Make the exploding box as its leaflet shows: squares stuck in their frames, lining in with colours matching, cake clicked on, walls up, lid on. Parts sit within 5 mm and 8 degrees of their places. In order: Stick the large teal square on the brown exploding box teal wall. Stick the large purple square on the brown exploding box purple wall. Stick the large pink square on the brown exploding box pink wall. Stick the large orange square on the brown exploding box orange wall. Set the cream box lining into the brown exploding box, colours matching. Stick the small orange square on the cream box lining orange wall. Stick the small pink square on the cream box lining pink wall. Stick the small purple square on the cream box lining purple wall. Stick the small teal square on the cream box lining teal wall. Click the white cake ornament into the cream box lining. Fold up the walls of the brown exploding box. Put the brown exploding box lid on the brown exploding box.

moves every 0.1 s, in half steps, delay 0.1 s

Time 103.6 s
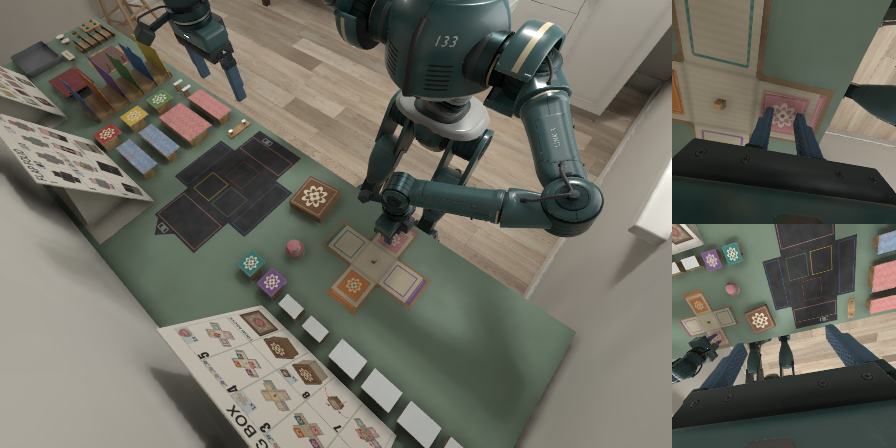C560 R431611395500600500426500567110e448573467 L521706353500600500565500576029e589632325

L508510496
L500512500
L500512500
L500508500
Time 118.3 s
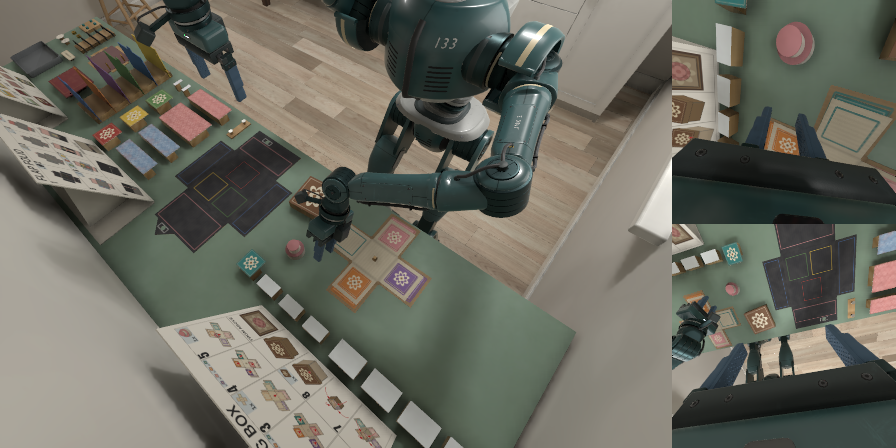C560 R431611395500600500426500567110e448573466 L473694337473591469560541569034e559623332

L396488529483500513500
L394488529482502515500
L393488531482502515500
L396490529482502515500
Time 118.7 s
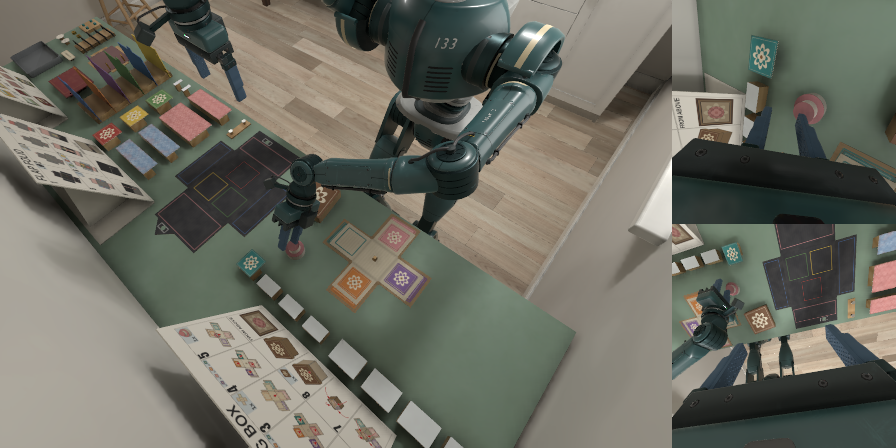C560 R431611395500600500426500567110e448573466 L450691343464583458555555563034e541625343

L406502518484500516500
L418516505485500514500
L447522495488500511500
L473520491491502508500
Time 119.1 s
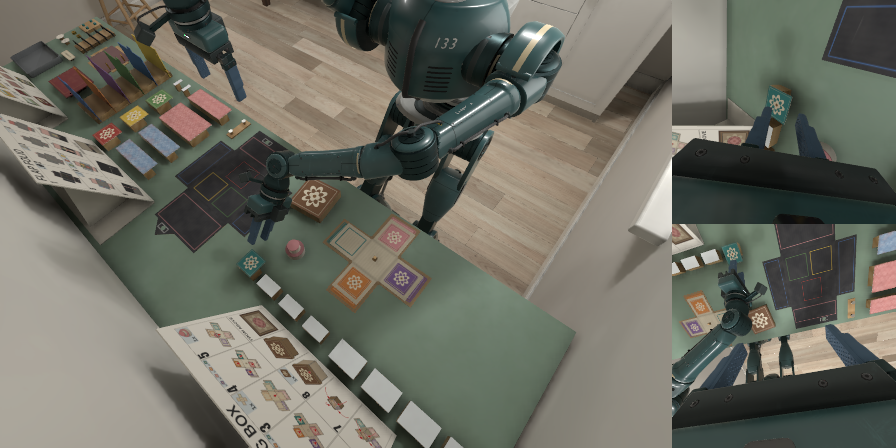C560 R431611395500600500426500567110e448573466 L431692347456574450549567556034e527630359

L492512491
hold
hold
L501500498
hold
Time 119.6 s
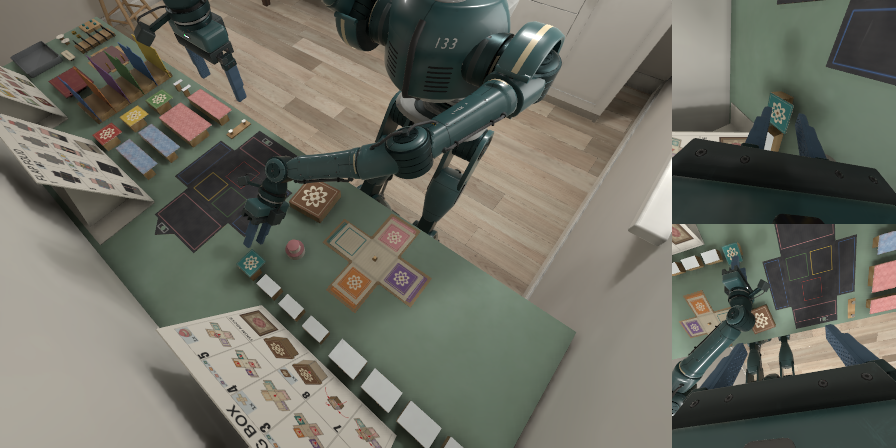C560 R431611395500600500426500567110e448573466 L429695346454572448548569554034e525633362

hold
L493512489
L487524481
L485528481
L486522485
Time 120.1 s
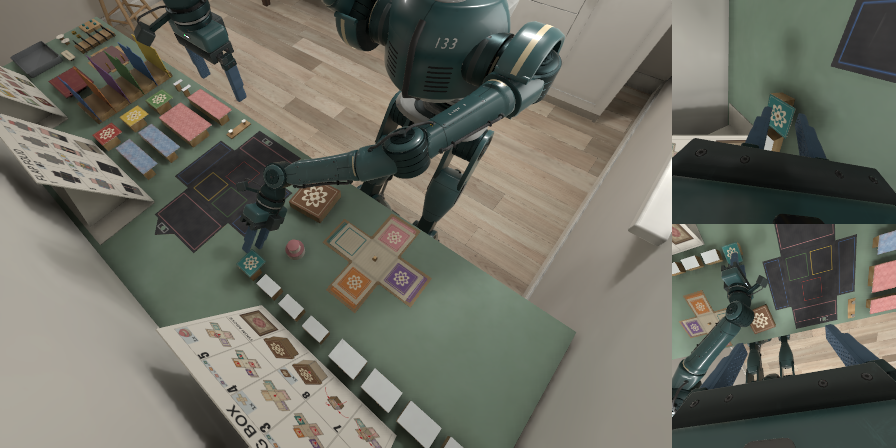C560 R431611395500600500426500567110e448573466 L427698343454572448548569554034e524635364

L490512491
L495506496500500500490
L501500498
L501498503500500500478
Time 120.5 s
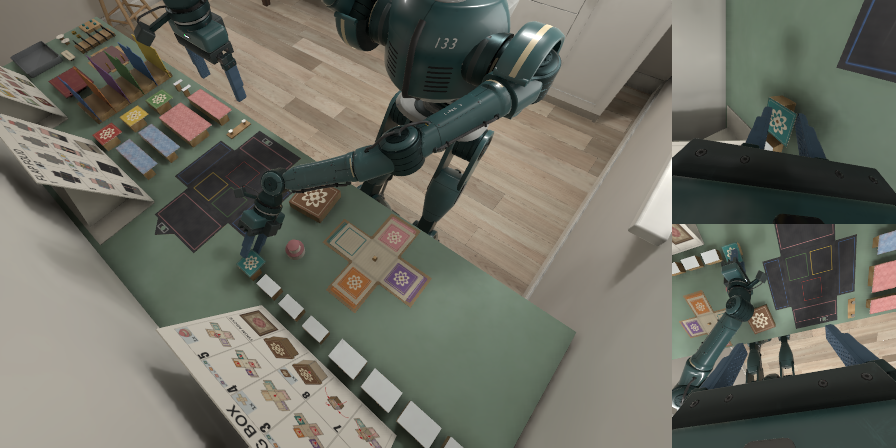C560 R431611395500600500426500567110e448573466 L425700341454572448548569554029e522639369

L501496503
L500496500
hold
hold
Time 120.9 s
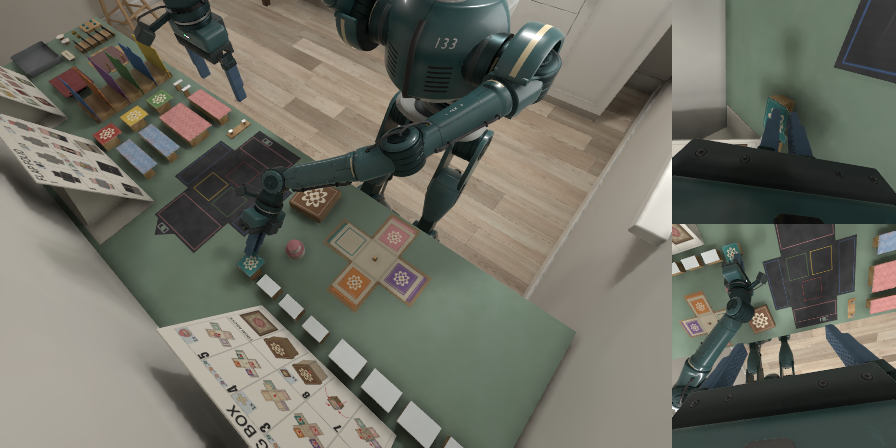C560 R431611395500600500426500567110e448573466 L426700342454572448548569554012e523638368

L501498498500500500488
L500500500
hold
hold
